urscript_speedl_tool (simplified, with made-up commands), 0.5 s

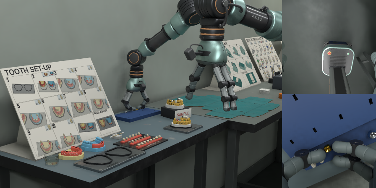R -13 465 2011, 0 100 0, -89 0 -46, 9, tips 0 -13 129, 12 13 131, -12 12 131. L 174 233 1148, 0 100 0, -56 0 83, 126, tips 0 75 145, 12 -74 147, -12 -74 147. Base. Camera 1293, 0 19 98, 100 -2 0

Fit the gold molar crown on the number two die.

right: speedl(in_tool([0.000, 0.000, 0.000, 0.00, 0.00, 0.00]), a=5)
right: rq_move(243)
right: set_thumb([0.000, 0.000, 0.000])
right: set_index([0.000, -0.014, 0.000])
right: set_middle([0.000, 0.000, 0.000])
left: speedl(in_tool([0.000, 0.000, 0.000, 0.00, 0.00, 0.00]), a=5)
left: rq_move(0)
left: set_thumb([0.000, 0.000, 0.000])
left: set_index([0.000, 0.000, 0.000])
left: set_middle([0.000, 0.000, 0.000])
set_base([0.000, 0.000, 0.000])
